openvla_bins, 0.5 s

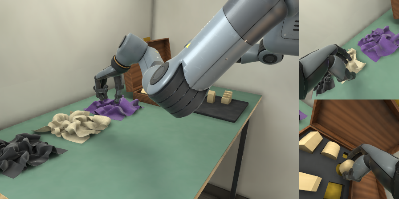R 115 -92 1354, -3 94 35, -71 -26 65, 40, tips 16 18 123, 26 73 124, 6 75 125, -14 42 57. L -142 -7 923, -4 93 36, 86 21 -47, 40, tips 17 -18 124, 26 -75 124, 6 -75 125, -13 -40 66. Base. Camera 1224, 4 -94 -34

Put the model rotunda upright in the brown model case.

127 133 125 128 128 128 65 129 128 128 128 128 128 128 128 128 128 128 128 128 128 128 128 128 128 108 128 128 128 128 128 128 128 128 128 128 128 128 128 128 128
